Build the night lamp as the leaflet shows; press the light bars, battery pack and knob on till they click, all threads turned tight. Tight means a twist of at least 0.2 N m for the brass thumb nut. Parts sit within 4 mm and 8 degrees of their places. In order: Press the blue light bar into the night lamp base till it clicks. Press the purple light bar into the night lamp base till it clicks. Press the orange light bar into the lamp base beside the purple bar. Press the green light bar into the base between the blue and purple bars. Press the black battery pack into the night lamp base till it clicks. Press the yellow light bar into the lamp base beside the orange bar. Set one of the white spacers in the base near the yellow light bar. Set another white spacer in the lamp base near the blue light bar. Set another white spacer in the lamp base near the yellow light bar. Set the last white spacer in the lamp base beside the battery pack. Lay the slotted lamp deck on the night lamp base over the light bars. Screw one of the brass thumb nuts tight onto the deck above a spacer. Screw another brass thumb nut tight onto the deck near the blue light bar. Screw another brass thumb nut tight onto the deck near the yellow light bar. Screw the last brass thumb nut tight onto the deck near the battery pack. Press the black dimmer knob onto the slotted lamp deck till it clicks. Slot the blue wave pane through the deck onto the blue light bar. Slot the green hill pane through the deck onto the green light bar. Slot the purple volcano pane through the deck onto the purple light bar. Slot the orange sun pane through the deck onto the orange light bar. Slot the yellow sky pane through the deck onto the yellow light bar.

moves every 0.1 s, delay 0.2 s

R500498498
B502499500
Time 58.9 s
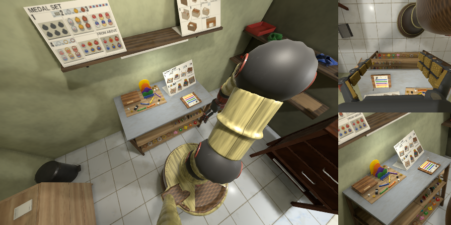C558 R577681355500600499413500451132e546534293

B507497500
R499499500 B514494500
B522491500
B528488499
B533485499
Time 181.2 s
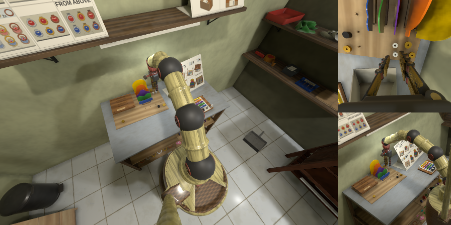C558 R468699444500600500440500580030e501580356

R501511499
R501506499
R501502499
R500500499
R500499499500500501470
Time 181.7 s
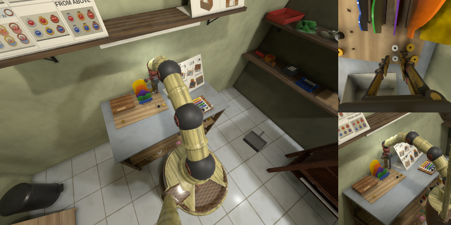C558 R467706444500600500440500580030e501584357

hold
hold
hold
hold
hold
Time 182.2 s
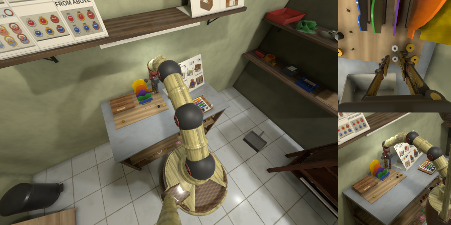C558 R467707444500600500441500580030e501584358

hold
hold
hold
hold
R501497499
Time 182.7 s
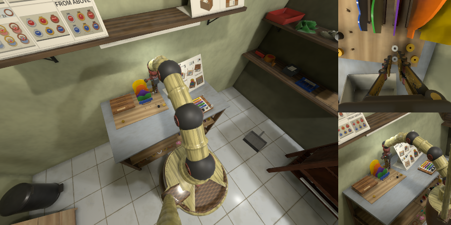C558 R467707444500600500440500580016e501584358

R501494499
R501490499
R500486499
R500484499
R501485499
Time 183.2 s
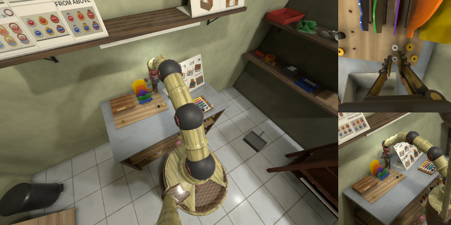C558 R468704444500600500440500580015e501583357

R501488498
hold
R500497499
hold
hold
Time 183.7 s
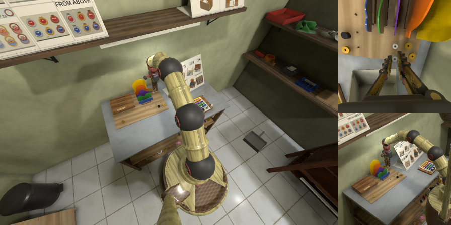C558 R467699444500600500440500580015e501580356

R502487498
R504475495500501500500
R511466486500502500500
R518468475500503500500
R527474465500504500500
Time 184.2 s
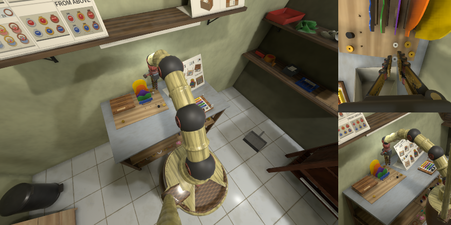C558 R469693442500600500441500581015e503577354

R534484457499506499500
R540493456499509499500
R545497460499511500500
R552499469498511500500
R558499479498511499500
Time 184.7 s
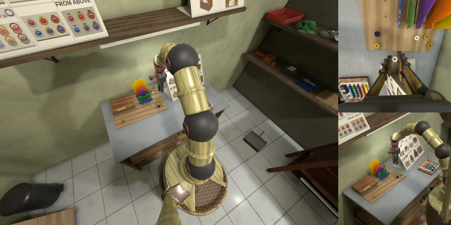C558 R486683423500600501451499587015e512558339

R561500490499511499500
R562500498500511499500
R562499504500511499500
R562499508499511499500
R562498511500511499500
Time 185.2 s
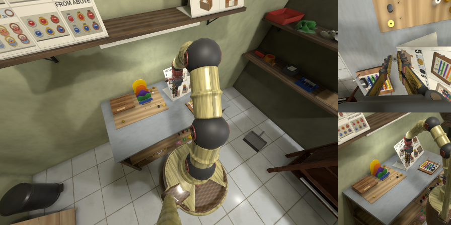C558 R517684416499600500471499596015e526550332

R562499512500511499500
R561499512500511499500
R561499512500510499500
R561500512501508499500
R559501512501507499500
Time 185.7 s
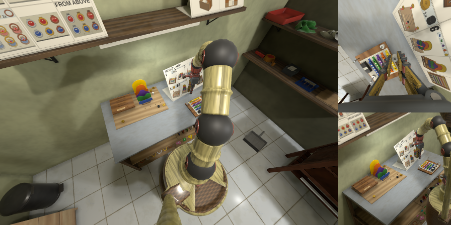C558 R549684422499600499491501600015e540553336

R550503510
R540504508500502498500
R526505505
R514506502
R506507500
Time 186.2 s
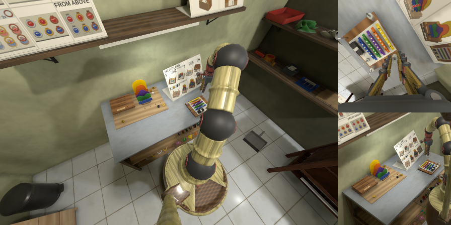C558 R576686427499600499500501600015e552559341

R502505499
R500502499
hold
hold
hold
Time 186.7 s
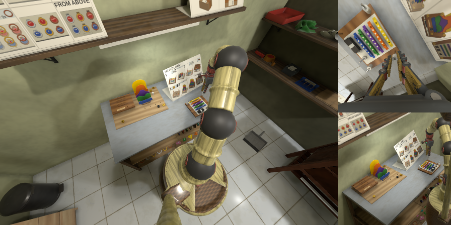C558 R578690428500600500500500600015e555562343

hold
hold
R499498499
hold
hold
R499498498
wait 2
R499499500
R499500501
R499500500
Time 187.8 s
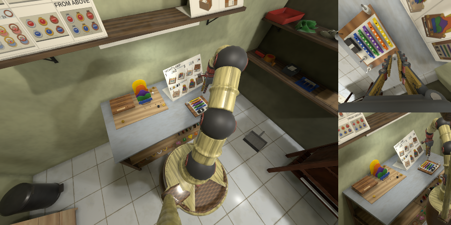C558 R578690428500600500500500600015e555562343

R500500499
R500501498
R500501498
R499502499
R499502499
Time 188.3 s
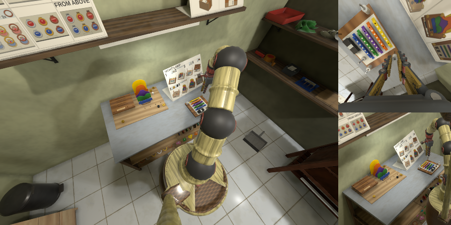C558 R578691428500600500500500600015e555562344

R500503499
R500502499
hold
hold
hold
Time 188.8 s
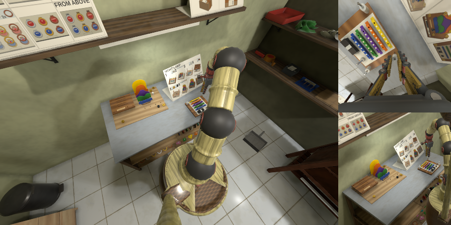C558 R578693428500600500500500600015e555564345

R500504499
R500509499
R500513499
R500513499501500500500
R500513499
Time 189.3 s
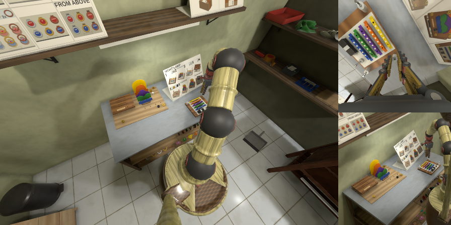C558 R578696429500600499500501600015e555565346

R499511499
R499509499
R500506499
R500502499
hold
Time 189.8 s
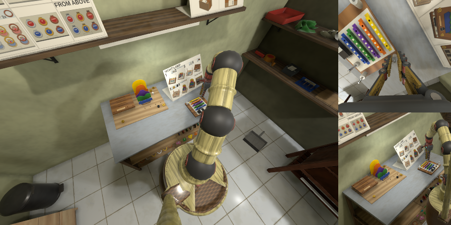C558 R578703429500600500500500600015e556568348

hold
R499499499500500500511
hold
hold
hold
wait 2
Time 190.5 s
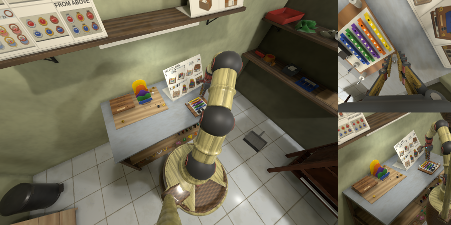C558 R578704429500600500500500600016e556569349

hold
hold
R500496498
R500489498
R500481499
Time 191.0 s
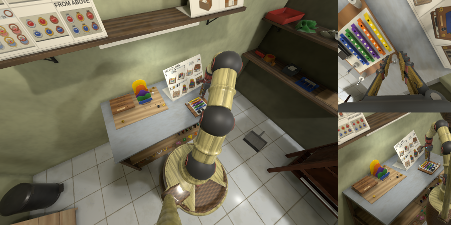C558 R578704428500600500500500600026e556569348

R498473498
R492470497500500500503
R475477493500499500500
R458486489500498500500
R446493486500496500500
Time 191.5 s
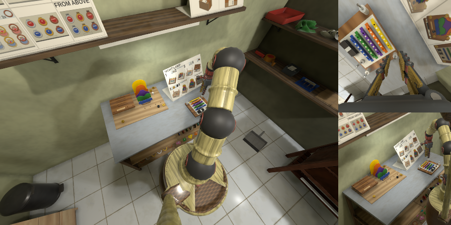C558 R573692427500600500499500600026e552562343

R441494485500494500500
R439496484499492501500
R440497484499490501500
R440498484500489501500
R439498484500489501500
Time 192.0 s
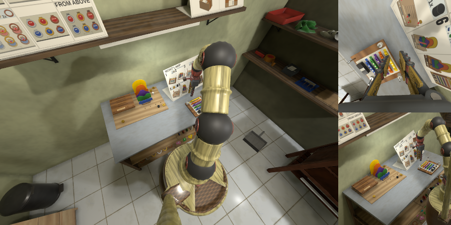C558 R546690421501600500489500599029e541556338

R439498484500489501500
R439498486500488501500
R438499489500488501500
R438499494499488501500
R438499501499489501500
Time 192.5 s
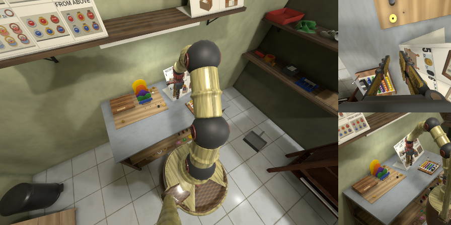C558 R510690413501600501466500594029e523552333

R439498509500489501500
R442498520500489501500
R447498530500489501500
R453500539500491501500
R458500543501493501500
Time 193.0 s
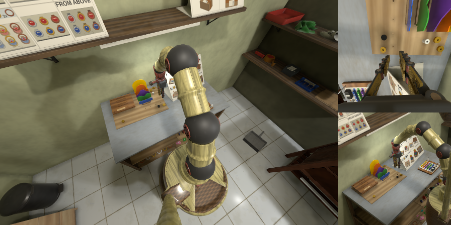C558 R481690419501600500449501586029e511557337

R466503539501496501500
R474505530501498501500
R484508519
R492509510
R498508504
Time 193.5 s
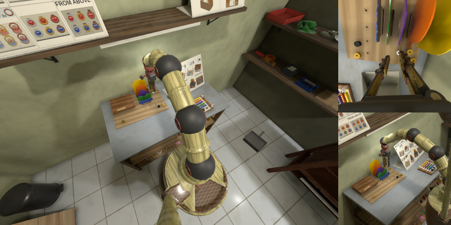C558 R461693437501600499441501581029e499576351

R501506500
R502503499
hold
hold
hold
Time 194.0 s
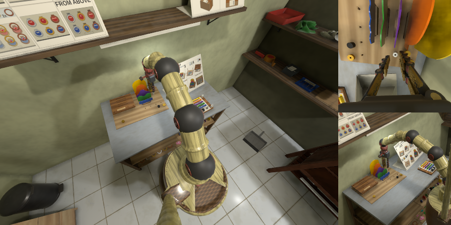C558 R461696439500600500441500581029e498578352

hold
hold
R502498500
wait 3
R500507499
R500516498
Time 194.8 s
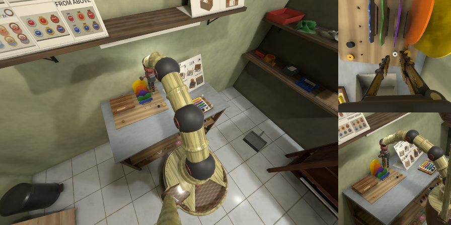C558 R461696439500600500441500581029e498578353

R500519498
R500516499
R501511499
R501507499
R501502499
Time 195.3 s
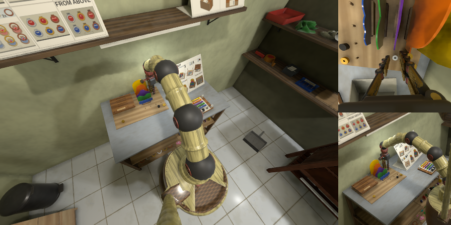C558 R461705439500600500441500581029e498582354

hold
hold
R501499499500500500471
hold
hold
hold
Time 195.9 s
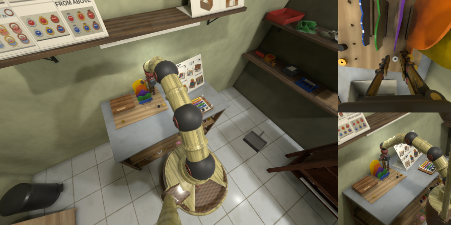C558 R461706439500600500441500581029e497583355

hold
hold
hold
hold
hold
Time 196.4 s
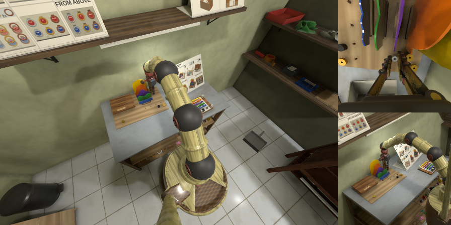C558 R461706439500600500441500581016e497583355

hold
R501497499
R501494499
R501490499
R500486499
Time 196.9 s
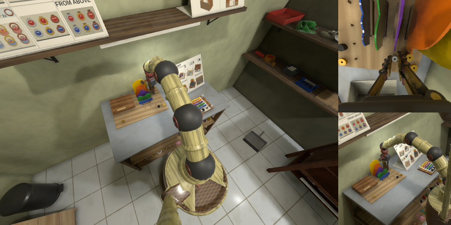C558 R461706439500600500441500581015e497583355

R500484499
R501485499
R501488499
hold
hold
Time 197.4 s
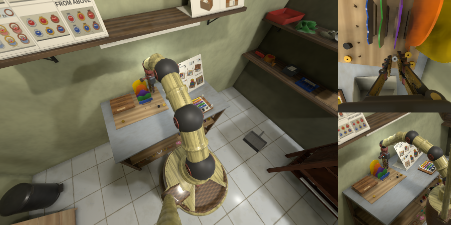C558 R461700439500600500441500581015e498580353

hold
hold
R505487497500499501500
R511477493500497501500
R523471485500492500500
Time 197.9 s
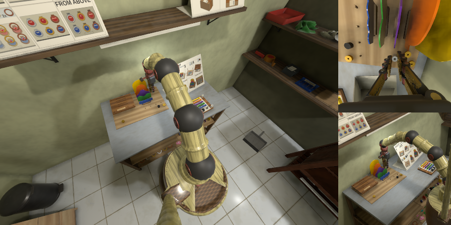C558 R461698438500600500441500580015e499578352

R537474476500486499500
R545479472500477500500
R547485471499469500500
R546491472499463499500
R545494473499460498500
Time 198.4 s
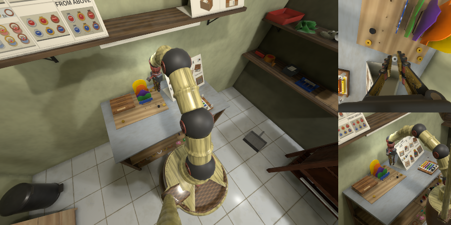C558 R480686427499600501417498556015e510561341

R544495472499458498500
R545496472499458499500
R545496472500458499500
R545498472500459499500
R545499472500459499500
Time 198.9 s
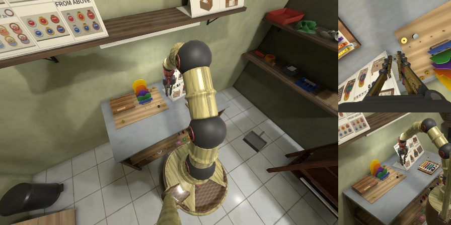C558 R501684414499600500401499489015e519552332

R544499472500458499500
R544499472500458498500
R544499471500459498500
R545500471499459499500
R546500471499461499500
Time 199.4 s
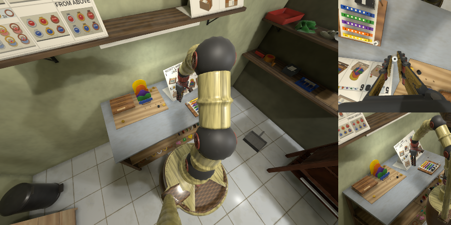C558 R527684397499600501443500418015e532544319

R548501470500466498500
R548501469500472498500
R543501472500482499500
R535503478500490499500
R523505485
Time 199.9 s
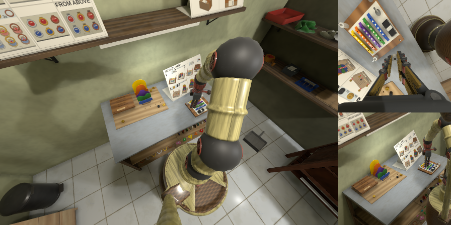C558 R550685383499600500495500400015e539541312

R512506491
R505505496
R502505499
hold
R500499499500500500500
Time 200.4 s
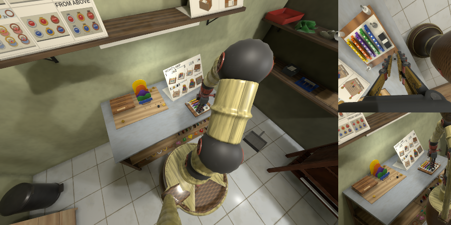C558 R559688378500600500500500400015e543541310

hold
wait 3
R499499499
R498499498
hold
hold
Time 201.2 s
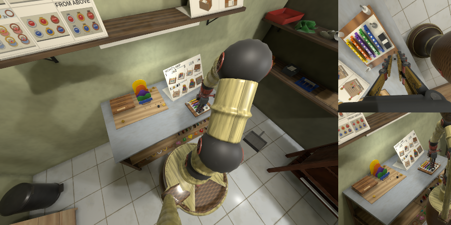C558 R559689378500600500500500400015e544541311

hold
R500499500
R501501501
R500501501
R500501500
R500501499
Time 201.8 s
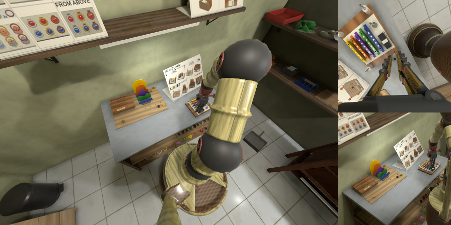C558 R559690379500600500500500400015e544541311

R500502498
R499502498
R499502499
R500503499
R500503499
